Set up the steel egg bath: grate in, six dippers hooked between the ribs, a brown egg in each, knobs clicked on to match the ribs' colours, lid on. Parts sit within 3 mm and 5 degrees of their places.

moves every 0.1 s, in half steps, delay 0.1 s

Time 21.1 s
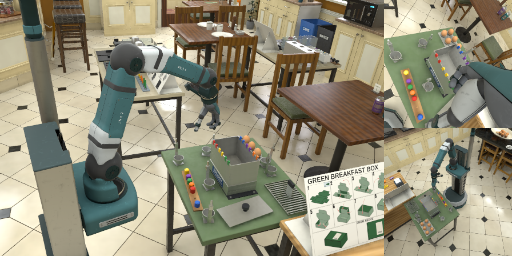C530 R516676549471592474568539562054t515500625i522568598m505570604e454585486

R498498500 B457497567
B455497572
B456497569
B460498562
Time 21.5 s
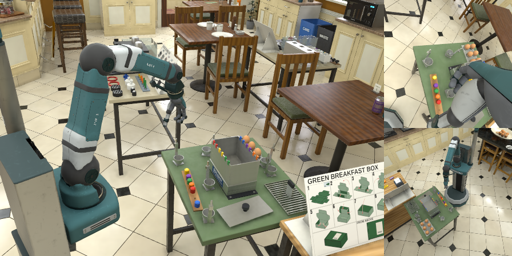C530 R481676556477592469555539574054t515500625i522568598m505570604e434585483

B466498553
B475499539
R502502502 B485499523
R504502502 B497500510
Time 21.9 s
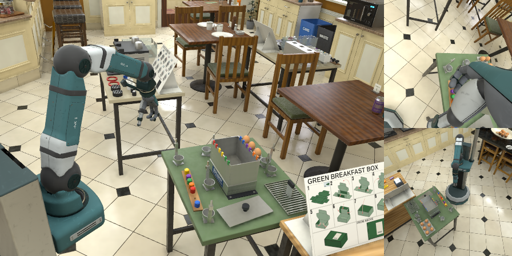C530 R457676556482592466544539581054t515500625i522568598m505570604e419584476

R506502500 B512500513
R504502502 B527500528
B541501546
R498502506 B552503561
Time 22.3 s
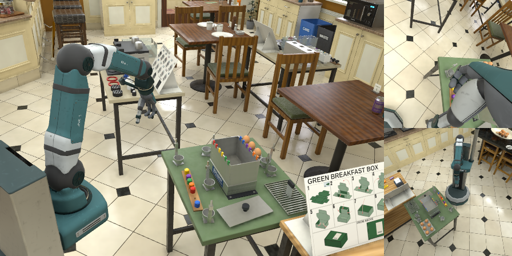C530 R455676564483592465540538583054t515500625i522568598m505570604e419584480

B559504569
B562504571
B562504569
B558503564
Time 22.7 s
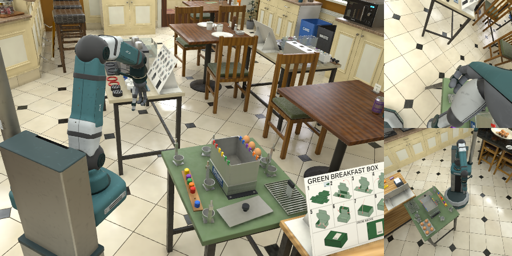C530 R444676594490592462522539589054t515500625i522568598m505570604e425584503

B550503555
B539502543
R500498496 B524501527
B511500509
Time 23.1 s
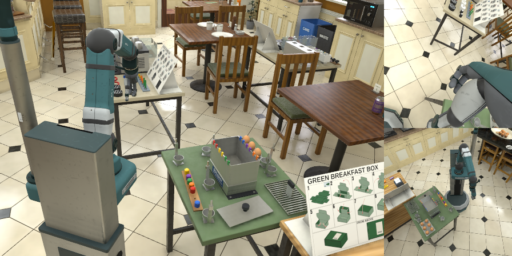C530 R432676615496592461509539592054t515500625i522568598m505570604e427585524

R502498494 B505500493
B508500479
B514500466
R504502506 B520500455
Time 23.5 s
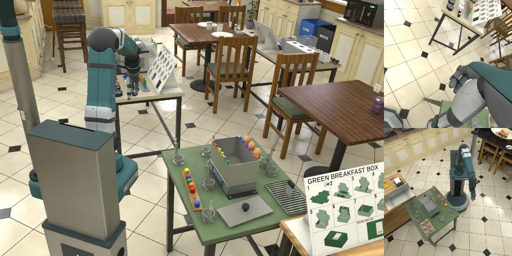C530 R436676617495592462511539592054t515500625i522568598m505570604e429584528

B525499444
B530499434
R502500500 B533498427
B535498422
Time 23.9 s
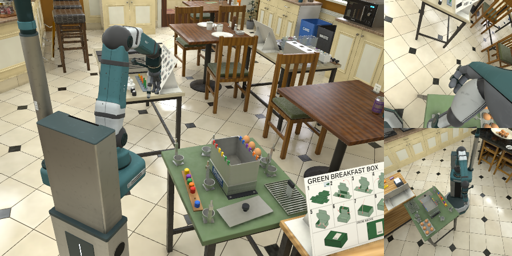C530 R462676623489592463526539588054t515500625i522568598m505570604e439585536

B536498420
B536497420
R502500500 B535497422
B533498427
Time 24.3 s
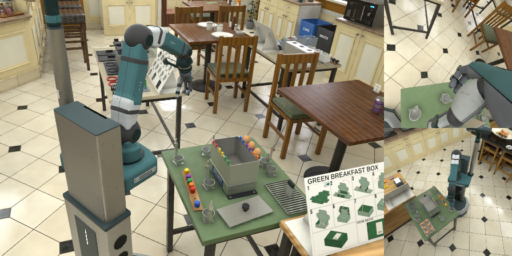C530 R499676624481592466546539580054t515500625i522568598m505570604e455584544

B530498435
B526498442
B522499453
R498500500 B516499467
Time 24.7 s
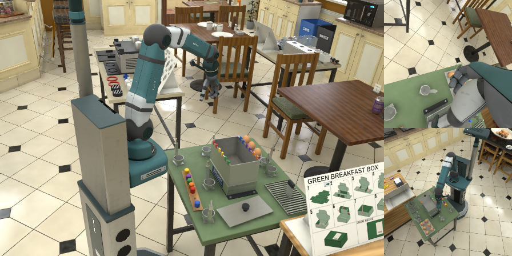C530 R528676618475592470560539570054t515500625i522568598m505570604e471585548

B510500479
hold
R496498498
hold
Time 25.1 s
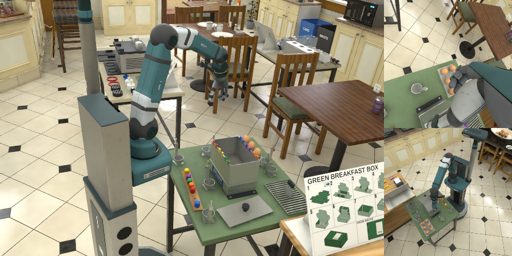C530 R535676616473592472563539567054t515500625i522568598m505570604e477585549

hold
hold
R514504486498504500500
R531508471498508502500
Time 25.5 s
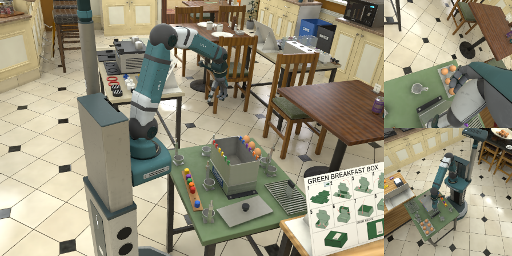C530 R535676616473592472563539567054t515500625i522568598m505570604e476584548

R553522453496512502500
R567534440496514504500
R574542432494516504500
R578544428496518504500
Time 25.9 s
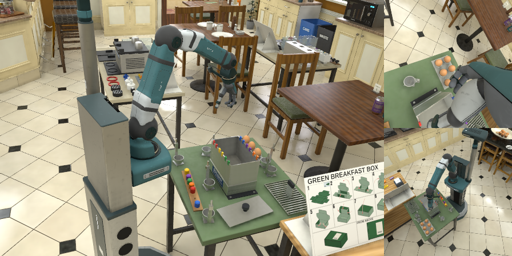C530 R544680607470591472568542561054t515500625i522568598m505570604e481586549

R580544426496518504500
R580542426496516504500
R580542428496514504500
R578544428496514504500
